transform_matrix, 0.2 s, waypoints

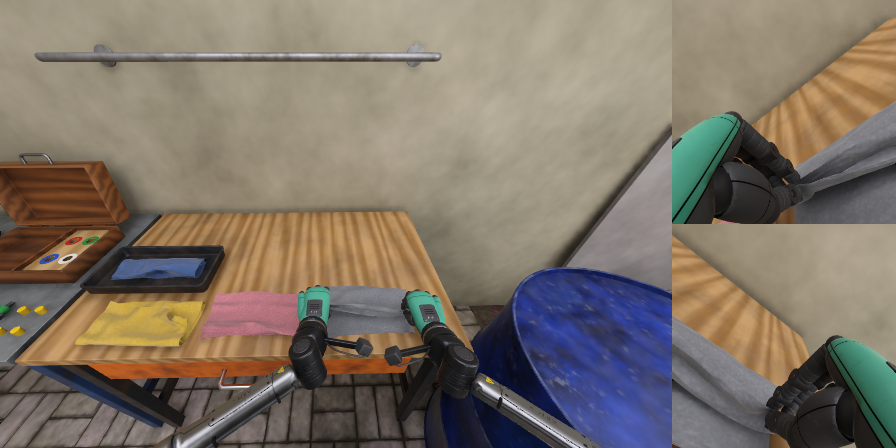R 450 -189 845, 50 0 -87, 87 2 50, 0, tips 16 36 125, 21 49 125, 4 49 125, -13 47 122, -27 49 109. L 460 34 849, 49 0 -87, -87 -1 -49, 0, tips 16 -39 125, 20 -53 126, 3 -52 125, -13 -47 121, -27 -49 109. Base. Head 0 34. Camera 112 0 1390, 79 0 -61, 0 -100 0
right matrix: -0.014 0.867 0.498 0.450 1.000 0.016 0.000 -0.189 -0.008 0.498 -0.867 0.845; gripper: 0.000; thumb: 0.016 0.036 0.125; index: 0.021 0.049 0.125; middle: 0.004 0.049 0.125; ring: -0.013 0.047 0.122; little: -0.027 0.049 0.109
left matrix: 0.007 -0.870 0.492 0.460 -1.000 -0.008 0.001 0.034 0.003 -0.492 -0.870 0.849; gripper: 0.000; thumb: 0.016 -0.039 0.125; index: 0.020 -0.053 0.126; middle: 0.003 -0.052 0.125; ring: -0.013 -0.047 0.121; little: -0.027 -0.049 0.109
base: 0.000 0.000 0.000
head: -0.001 0.601

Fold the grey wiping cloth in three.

right matrix: -0.014 0.849 0.528 0.439 1.000 0.016 0.000 -0.188 -0.009 0.528 -0.849 0.837; thumb: 0.020 0.072 0.107; index: 0.019 0.030 0.116; middle: 0.005 0.041 0.120
left matrix: 0.007 -0.853 0.522 0.449 -1.000 -0.008 0.001 0.035 0.004 -0.522 -0.853 0.842; thumb: 0.020 -0.074 0.107; index: 0.019 -0.031 0.116; middle: 0.005 -0.043 0.121; ring: -0.013 -0.047 0.122
